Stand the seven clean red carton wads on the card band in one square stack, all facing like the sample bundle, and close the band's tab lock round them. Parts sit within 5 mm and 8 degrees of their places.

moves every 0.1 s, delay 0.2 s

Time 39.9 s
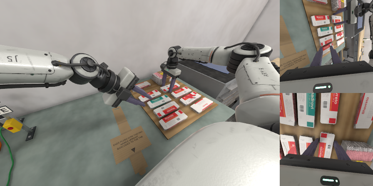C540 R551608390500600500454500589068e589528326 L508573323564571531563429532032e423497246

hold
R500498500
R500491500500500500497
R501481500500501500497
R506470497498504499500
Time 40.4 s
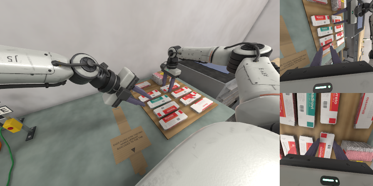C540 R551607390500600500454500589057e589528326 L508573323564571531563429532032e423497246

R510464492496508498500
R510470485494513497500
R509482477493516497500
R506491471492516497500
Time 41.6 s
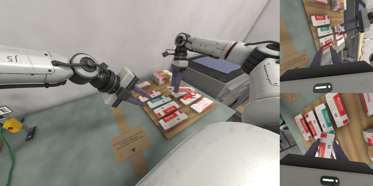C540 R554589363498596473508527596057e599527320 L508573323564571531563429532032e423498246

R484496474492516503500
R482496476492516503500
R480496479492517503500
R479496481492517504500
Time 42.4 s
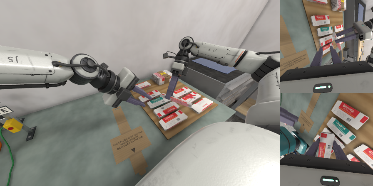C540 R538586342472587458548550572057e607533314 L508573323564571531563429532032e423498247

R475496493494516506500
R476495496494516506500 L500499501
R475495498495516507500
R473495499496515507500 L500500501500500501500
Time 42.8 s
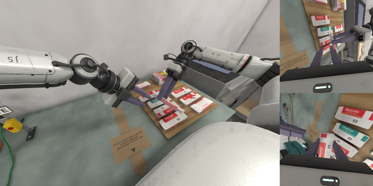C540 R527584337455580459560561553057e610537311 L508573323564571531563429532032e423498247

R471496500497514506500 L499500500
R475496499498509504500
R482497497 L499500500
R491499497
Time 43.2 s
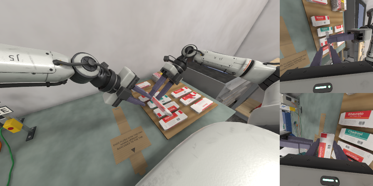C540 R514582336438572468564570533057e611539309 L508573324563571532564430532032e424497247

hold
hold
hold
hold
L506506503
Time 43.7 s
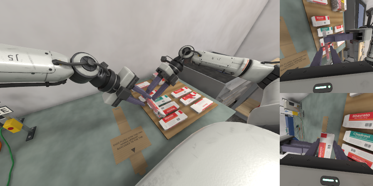C540 R510582336437571468563570532057e611538310 L508573324563571532564430532032e424497247

L512513506
R500500500 L517518508500500499500
L518519509
L515516507
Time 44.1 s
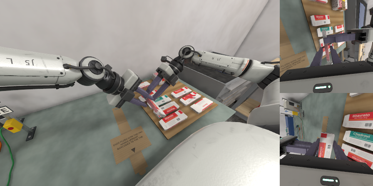C540 R510582336437571468563570532057e611538309 L512577326563571531564430532032e426499249

L511511505
L505505502
L501502500
hold
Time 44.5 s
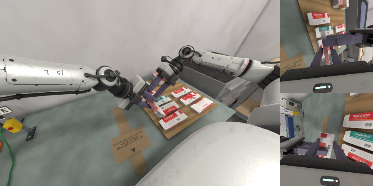C540 R510582336437571468563570532057e611538309 L518583328564571531563429532032e431504254

L500500500501500500479
hold
hold
hold
hold
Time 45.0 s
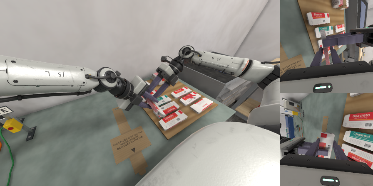C540 R510582336437571468563570532057e611538310 L518583328564570532563429531032e431504254

hold
R500500500499500500511
L500500500500500500496
hold
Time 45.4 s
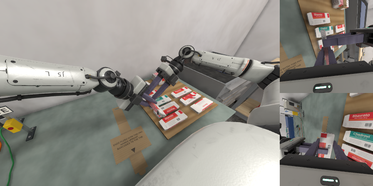C540 R510582336437571468563571532058e611538310 L517583328564570532563429531014e431504254

L500500500
R501499500
R506493503
R510487508501501500500 L500500499500501500500
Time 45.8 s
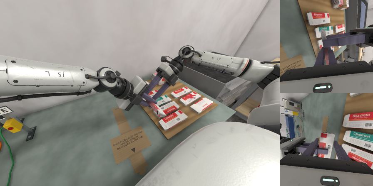C540 R510582336437571468563571532069e611538310 L518583328564570532563429531014e431504254

R509485518501505498500 L500500493499504501500
R503487528502509496500 L500500486498507503500
R493494537503512494500 L499500477498512506500
R484502542503515492500e481481518 L498501471497516508500
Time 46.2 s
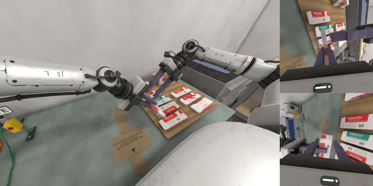C540 R514576343437573473568568528069e610537310 L517583325564572527566431529014e431504254

R481507543502517491500e478478519 L495501470497517508500
R483508543502517491500e477478517 L492501471498517508500e502493497
R486508541502517491500e476480516 L490501472499517508500
R488507539502517491500 L489501474499517509500
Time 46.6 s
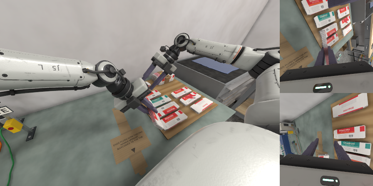C540 R508578359442580488579559514069e604530316 L516584314560579512578439515014e431503253

R490507537501517491500 L487501477499518509500
R492507535501517491500e474491514 L485501479500518509500
R493507532500517492500e474492512 L483501481500517508500
R494507529499517492500 L482501483501517508500
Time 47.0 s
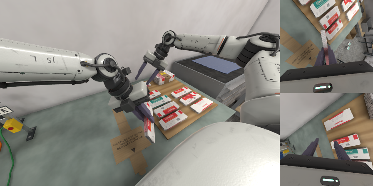C540 R503581376452588502588548494069e592522323 L510584303550587496586450493014e432500252

R494506526499517491500 L482502488502517508500
R495507524499517491500 L482503490502517508500
R496506521498517492500 L483504493503517508500
R496506518497517492500e468500509 L483504496504517508500
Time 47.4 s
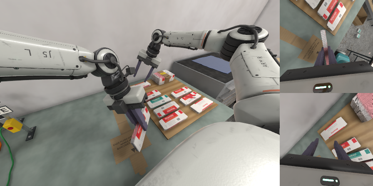C540 R500583388466593511589536470069e579518329 L503585297536592487587461469014e432498251

R495506516496517492500e466503508 L483504499504517508500
R495507513496517492500 L482504502504517508500
R494506510495516493500 L483504504505517507500
R493506508495516493500 L485503506506517507500
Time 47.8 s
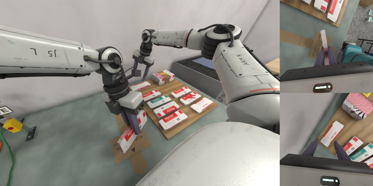C540 R498586396481597512581523446069e564517333 L495587295521597485580474445014e434497251

R493509503495517493500 L486503509506517506500
R493512498494517494500 L487503511506517506500
R495519491494515495500 L489503513507516505500e499506504
R498525486495513495500 L492503514507516505500
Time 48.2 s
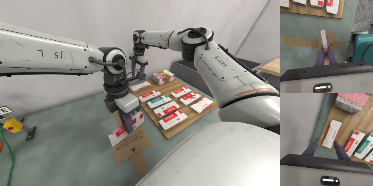C540 R495590398495600505564508424069e543521334 L488588299507599491562489422014e437497251

R500523489497508497500 L494502512506513504500
R500516495498503499500 L497501510504510502500
R500508499 L499501505502505501500
R499503499500500500500
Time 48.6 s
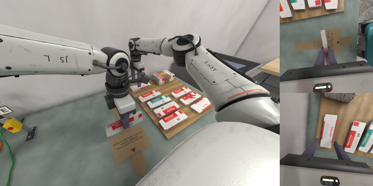C540 R494599394500600501554501416069e540524335 L485589304500600499547499412014e436498252

hold
hold
R501504501500501500500 L500507500
R501508501500502500500 L500515500
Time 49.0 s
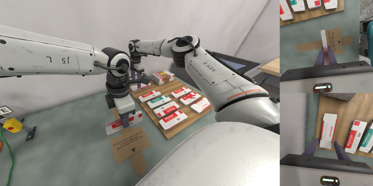C540 R494600394500600500553500415069e540525335 L485589305500600500544500410014e437499253

R501512501 L500524499e495515507
R500514500500501500500 L501528499501500500500e493519509
R500513500 L501526499
R500509500500500500486 L500521499
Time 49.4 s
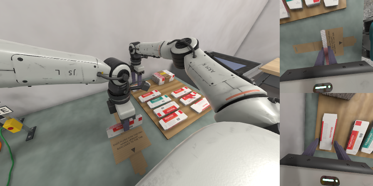C540 R495604394500600500552500414069e540526335 L485597305500600499544500410014e436502254

R500504500 L500514500
L500507500
L500502500
L500501500500500500510
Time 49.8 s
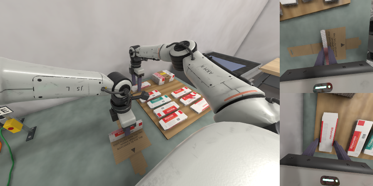C540 R495608394500600500551500414069e540528335 L485606304500600500544500410014e435508257

L500500500500500500505
hold
R500500500500500500497
hold
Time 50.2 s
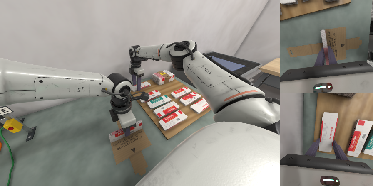C540 R495608394500600500551500414057e540528335 L485606304500600500544500410014e435508257

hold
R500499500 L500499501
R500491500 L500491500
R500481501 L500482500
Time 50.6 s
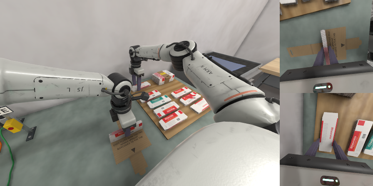C540 R495608394500600500552500414057e540528335 L485606304500600500544500410019e435508257

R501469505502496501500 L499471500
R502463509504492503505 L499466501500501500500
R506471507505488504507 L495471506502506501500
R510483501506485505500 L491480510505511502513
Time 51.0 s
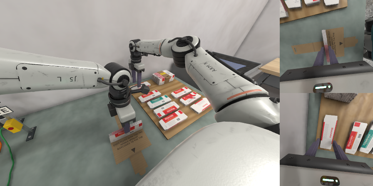C540 R495596396498600503556504418058e542523335 L485595305500600501544501410019e434503254

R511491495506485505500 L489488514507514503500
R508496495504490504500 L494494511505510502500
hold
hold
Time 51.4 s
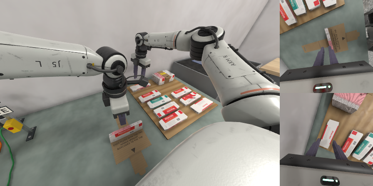C540 R499591395491599510570514430055e554518334 L481589309498600508529509405029e432501252

L499501500
R500500500500500500513 L500500500
R500500501500501499500 L499499502501502500500
R500501501499504498500 L498498506503506501500
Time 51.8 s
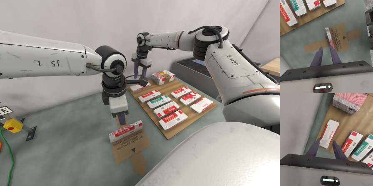C540 R499591395490599510571514431065e557518334 L481588310498600509528509404032e432501252

R500503502497507498500 L496497512505510501500
R500504502496510497500 L496495516507514501500
R499504502495511496500 L497494518508516501500
R497503502495512496500 L499494519508516501500
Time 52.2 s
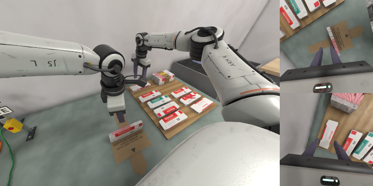C540 R499592396493599508566511426068e554519334 L480587314498599515517515403032e431501252

R497503501495510496500 L501495518508516500500
R498502500496507497500 L504495517508517499500
R499501500498504499500 L507494516508517499500
R499500500500502500500 L509494515509516499500
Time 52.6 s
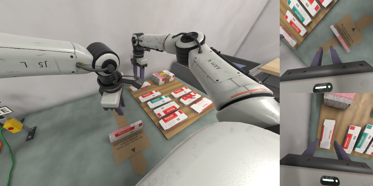C540 R498593397499600501554501416068e543522334 L480585321502596527492527404032e428502251

R500500500 L511494513508516498500
L512493512508516497500
L513493511508516497500
L515494508508517496500
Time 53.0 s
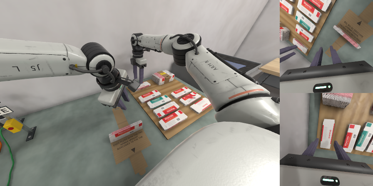C540 R498593397500600500551500414068e540523334 L485581328514592538467540414032e423505251

L517494505507517496500
L518494503507516496500
L519494501507516495500
L519494498506517494500
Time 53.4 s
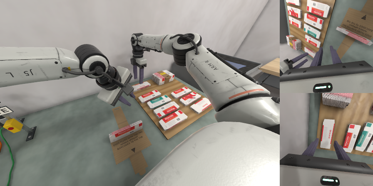C540 R498593397500600500551500414068e541523334 L491579331528587541452550428032e419509251

L520493496506517494500e490515500
L520493493506516494500
L520493490505516493500
L520494488504517493500
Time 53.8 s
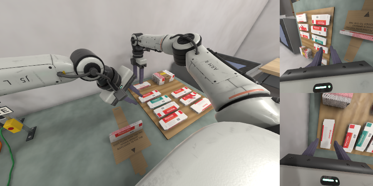C540 R498593397500600500551500414068e541523334 L500576330545579541441561447032e415516251

L516495488504514494500
L512496489503511495500
L508497493501507497500
hold
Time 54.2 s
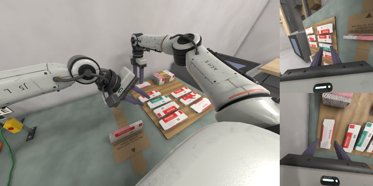C540 R498593397500600500551500414068e540523334 L507574325561572534437569465032e411524251

hold
hold
R498503499500500499500
R496508497500500498500
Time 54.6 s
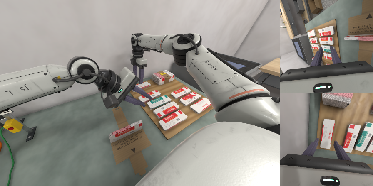C540 R498593397500600500551500414068e540523334 L509573324563571531437571468032e411527252

R493512496500500497500
R492514495501500497500
R493513495501500497500
R495509497 L500500499
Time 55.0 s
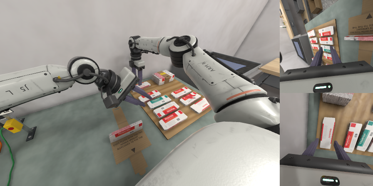C540 R496597395503600500551499414068e538524334 L509573324563571531437571468032e411527252

R497505499500501499500
hold
R500500499500500500500
hold
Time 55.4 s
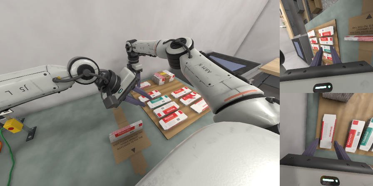C540 R494600394506600501551498414068e536526334 L509573323563571531437571468032e411527251

hold
R497504499499500500500
R494508497499500499500
R495513497499500499500
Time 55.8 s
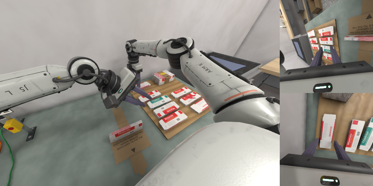C540 R493601394505600500551498414068e535526334 L508573323563571531437571468032e410527251

R498515499
R500514500
R500510500
hold
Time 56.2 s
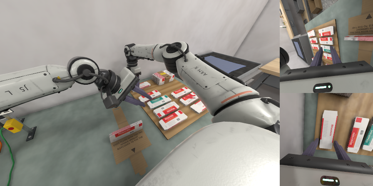C540 R492606393506600499551496414068e533529334 L508573323563571531437571468032e411527251

hold
hold
R500500500499500500487
hold
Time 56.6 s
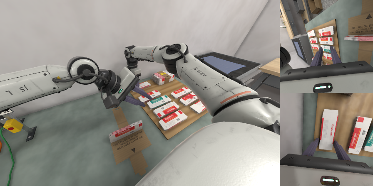C540 R492608393506600500551496414068e533530334 L508573323563571531437571468032e411527251

hold
hold
hold
hold
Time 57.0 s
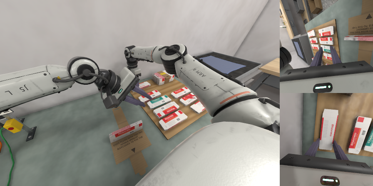C540 R492608393506600499551496414058e532531334 L508573323563571531437571468032e411527251

R500495500501500500496
R500486500
R501475503501497501500
R501465509502493502500
R505466510504490503500
